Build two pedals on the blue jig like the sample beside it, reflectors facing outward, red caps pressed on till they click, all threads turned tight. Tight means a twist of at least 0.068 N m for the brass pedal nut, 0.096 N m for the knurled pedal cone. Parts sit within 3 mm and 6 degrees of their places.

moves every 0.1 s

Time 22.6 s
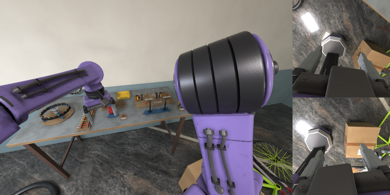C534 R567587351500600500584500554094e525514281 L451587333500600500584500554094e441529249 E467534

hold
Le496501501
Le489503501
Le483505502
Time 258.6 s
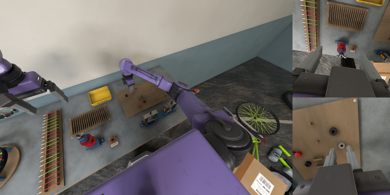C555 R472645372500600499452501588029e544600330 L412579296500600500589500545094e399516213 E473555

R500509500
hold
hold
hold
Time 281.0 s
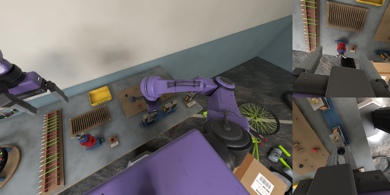C555 R508625312500600499519500402020e589588325 L412579296500600500589500545094e399516214 E473555

R500500500500562500500
R500500500500572499500e502486502
R500500500500576499500
R500500500500578499500e502485502
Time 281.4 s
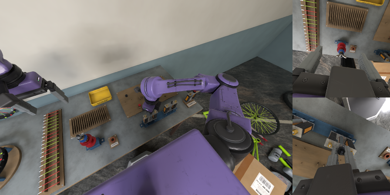C555 R507625312500600500445500417020e589584326 L412580296500600500589500545094e398516213 E473555

R500500500500578499500
R500500499500578499500e502487502
R500500499500578499500
R500500499500578500500e501490500
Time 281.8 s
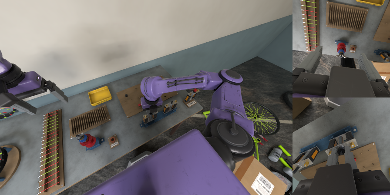C555 R508625312500600500401500487020e590579326 L412579296500600500589500545094e398516213 E473555

R500500499500579500500
R500500499499579500500
R500500499499578500500e500488500
R499500499499578499500
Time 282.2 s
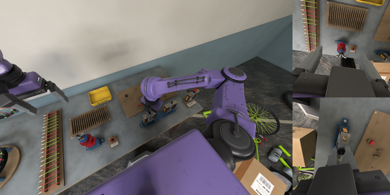C555 R508625312499600500426499567020e590575326 L412579296500600500589500545094e398516213 E473555

R499500499499578499500e499491501 Le501502499
R499500499499578500500
R499500500500578500500e501490500
R499500500500578500500
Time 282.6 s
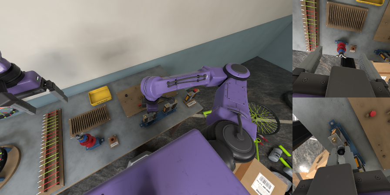C555 R508625312500600500502500600020e590571326 L412579296500600500589500545094e399516213 E473555

R499500500499578500500e501490499
R499500500499578500500
R499500500499579500500e500490499
R499500500500579500500
